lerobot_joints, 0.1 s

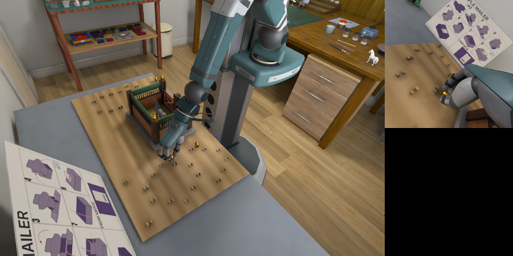R joints 78 41 113 -13 0, 191 -545 36, 1 -4 -100, 21 -98 4, 10, tips 16 32 124, 24 57 125, 6 58 125. Torso joints 607. Base. Camera 609 -786 653, -56 43 -70, 56 83 6
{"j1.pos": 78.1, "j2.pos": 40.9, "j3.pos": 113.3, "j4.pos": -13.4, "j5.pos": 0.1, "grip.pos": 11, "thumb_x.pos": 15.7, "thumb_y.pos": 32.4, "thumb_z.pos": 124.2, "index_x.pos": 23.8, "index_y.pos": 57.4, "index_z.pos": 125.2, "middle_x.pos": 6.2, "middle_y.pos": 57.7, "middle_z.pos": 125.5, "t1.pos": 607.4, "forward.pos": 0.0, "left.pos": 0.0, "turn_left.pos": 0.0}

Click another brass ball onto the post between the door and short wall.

{"j1.pos": 78.1, "j2.pos": 35.8, "j3.pos": 114.1, "j4.pos": -9.1, "j5.pos": 0.1, "grip.pos": 0, "thumb_x.pos": 15.8, "thumb_y.pos": 38.4, "thumb_z.pos": 122.9, "index_x.pos": 23.6, "index_y.pos": 54.3, "index_z.pos": 124.2, "middle_x.pos": 6.0, "middle_y.pos": 54.0, "middle_z.pos": 124.1, "t1.pos": 607.5, "forward.pos": -0.2, "left.pos": 0.0, "turn_left.pos": 0.0}
